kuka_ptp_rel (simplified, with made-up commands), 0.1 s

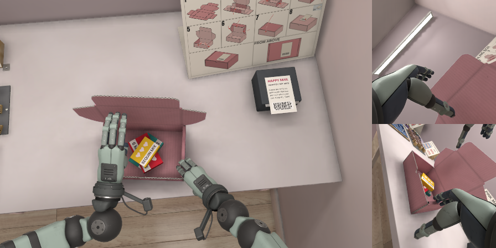R joints 117 17 30 92 -4 1 -55, 592 -49 878, 14 14 -98, 69 70 20, 80, tips 12 -7 104, 17 86 105, 4 86 105, -10 86 103. L joints 104 30 49 102 -48 71 -101, 661 114 1063, 88 3 -46, -46 -2 -89, 81, tips 13 11 103, 18 -89 104, 3 -90 105, -11 -90 102. Torso joints 687. Base. Camera 502 -41 1785, 26 2 -97, 12 -99 1

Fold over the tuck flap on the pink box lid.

R: PTP_REL {A1 0.08, A2 0.02, A3 0.01, A4 0.05, A5 0.04, A6 -0.01, A7 0.03}
R: GRIP(80.0)
L: PTP_REL {A1 -1.88, A2 -0.22, A3 3.67, A4 -3.45, A5 4.55, A6 -2.47, A7 1.88}
